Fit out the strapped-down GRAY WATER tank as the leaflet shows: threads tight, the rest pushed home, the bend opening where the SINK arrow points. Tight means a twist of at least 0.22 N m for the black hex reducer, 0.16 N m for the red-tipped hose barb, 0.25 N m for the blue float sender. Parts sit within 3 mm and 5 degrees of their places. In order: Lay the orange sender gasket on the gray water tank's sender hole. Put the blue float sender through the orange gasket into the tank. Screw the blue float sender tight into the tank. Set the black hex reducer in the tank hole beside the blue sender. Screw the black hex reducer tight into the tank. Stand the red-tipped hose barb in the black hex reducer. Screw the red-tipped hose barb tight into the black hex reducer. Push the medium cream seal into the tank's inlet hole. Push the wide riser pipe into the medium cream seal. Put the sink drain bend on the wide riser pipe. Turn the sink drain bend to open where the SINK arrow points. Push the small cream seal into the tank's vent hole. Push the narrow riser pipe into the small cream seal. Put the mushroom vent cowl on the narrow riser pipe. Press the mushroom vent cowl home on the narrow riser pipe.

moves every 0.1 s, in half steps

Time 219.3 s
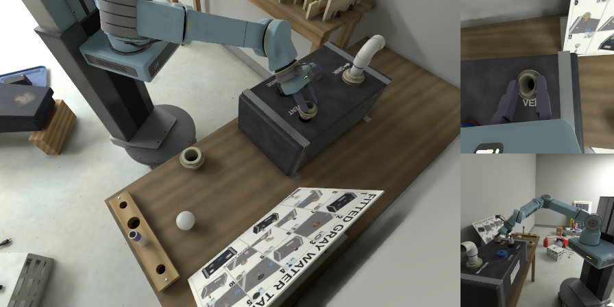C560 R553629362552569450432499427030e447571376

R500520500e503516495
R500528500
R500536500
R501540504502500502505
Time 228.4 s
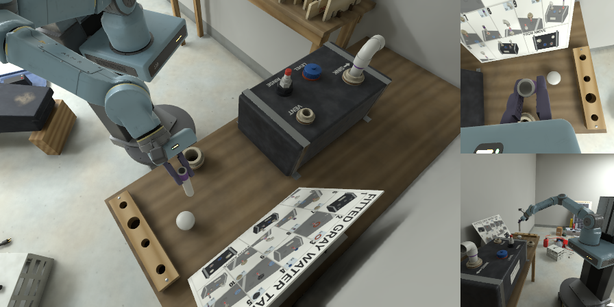C560 R476627310547570446425500434020e380567371

R581458567500496500500e547462504
R578458566500496500500e552460507
R576462564500496500500e552464507
R580460565500496500500e556464509
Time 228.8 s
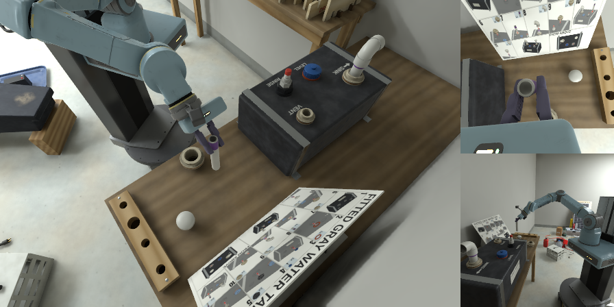C560 R493618325549570447427500432020e391559373

R580462565500496500500e561464512
R579462568500496500500e561466514
R579462568500496500500e564468515
R578464566500496500500e564470517
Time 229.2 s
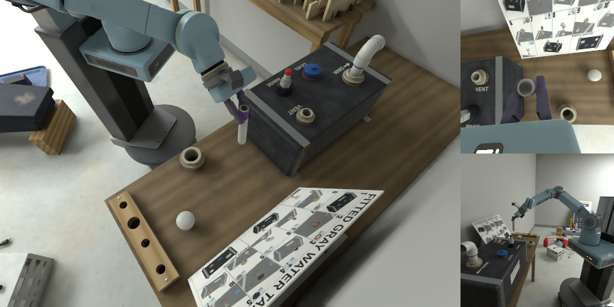C560 R510610340550570449429500430020e405551375

R581466567500496500500e568474519
R578468566500496500500e569478521
R581472567500496498500e571482522
R581476569500496498500e573486522
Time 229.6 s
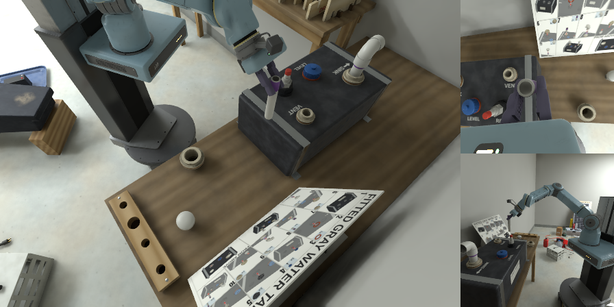C560 R528603355552569450431500428020e420546380

R576484564e570492520
R567494558500498500500e566500519
R547508539
R526514522
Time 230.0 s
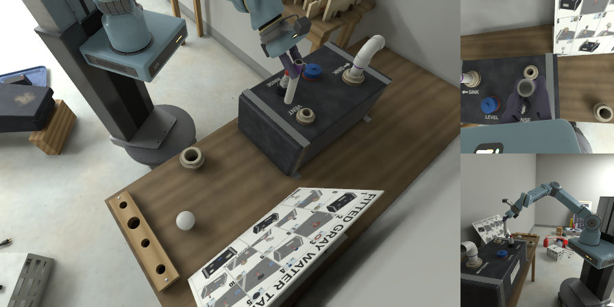C560 R540603366552569450431500427020e434546384

R510512508
R503506504
R500502500
R500502500
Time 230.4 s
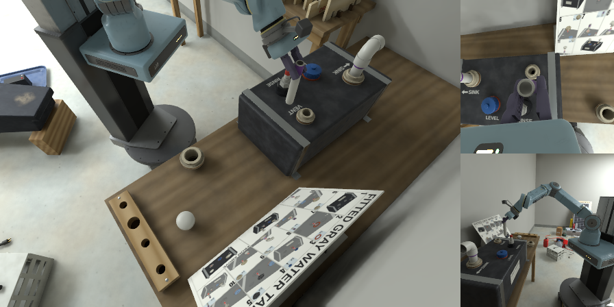C560 R541604366553569451431500427020e435546384

hold
hold
hold
R523504492
R548508482
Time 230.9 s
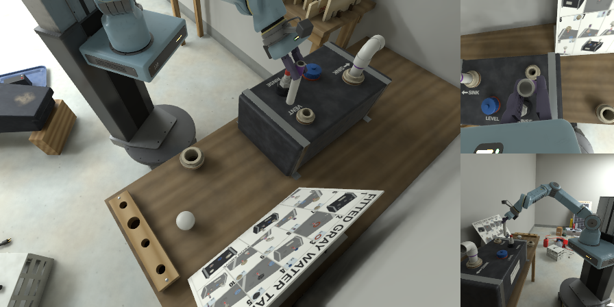C560 R543604366553569450431500427020e437547384

R559512480502500500500e550540493
R553510481e544540495
R534512486e530528497
R515516495e516516497
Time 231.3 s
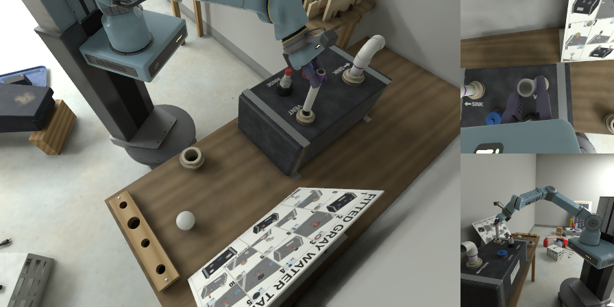C560 R554607362553570451431501427020e446555383

R504518499e505512495
R500520500
R500530500
R500538500
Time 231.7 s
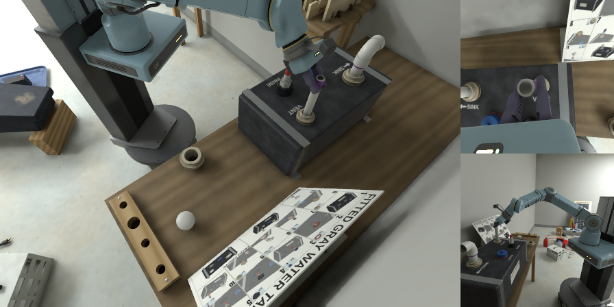C560 R554612362553569451431500427020e447558382

R500544502
R500542502
R500536502502500502500e505524491
R500530500
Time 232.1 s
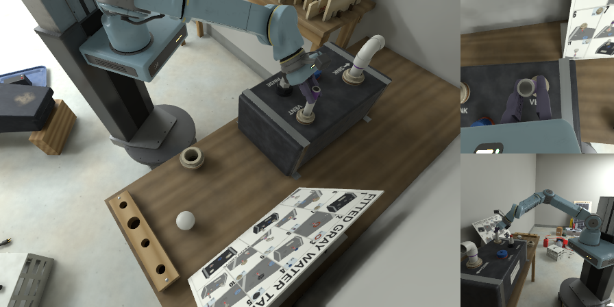C560 R554620362552569450431500427020e449562381

R500534500505498503500
R502544500505498507500
R502546500
hold
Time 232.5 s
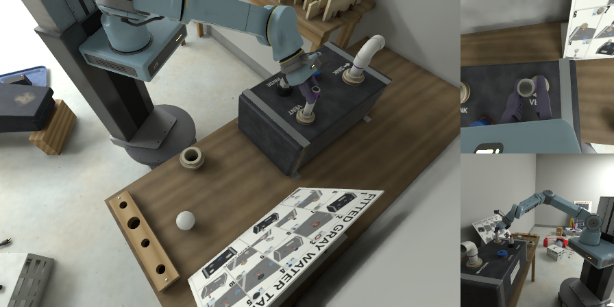C560 R554620361553569451432501427020e449562380

hold
R502532500505500505500
R500520498503500504512
R500518498
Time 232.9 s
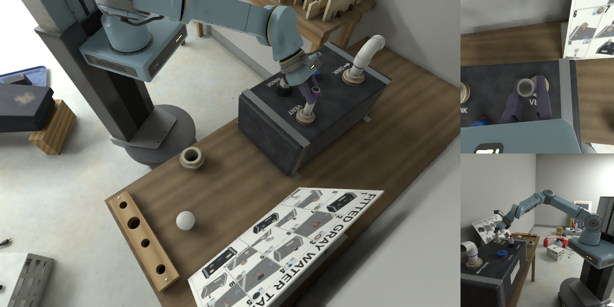C560 R554621361553570451432500427023e449562381

hold
hold
R500496500
R497488496500500498500
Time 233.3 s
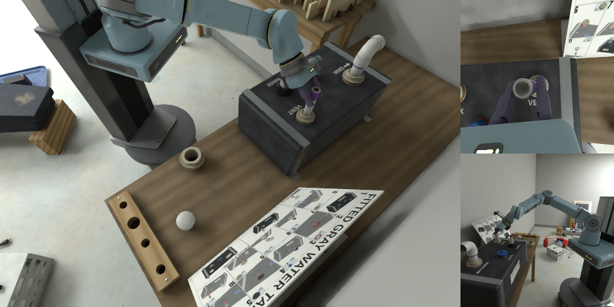C560 R554622361552570452432500427032e449563381

R493480495
R493486497
R498496498
hold
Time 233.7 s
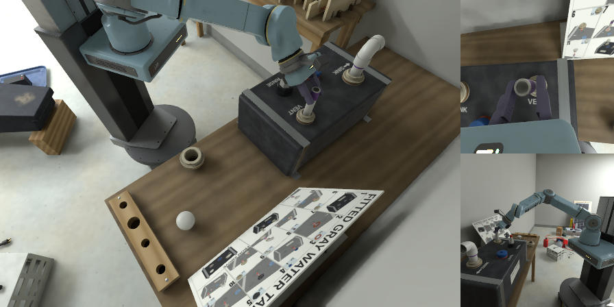C560 R553620361553570452432501427032e448561381

hold
R493474505e490488500
R484450511
R471438507498500498500
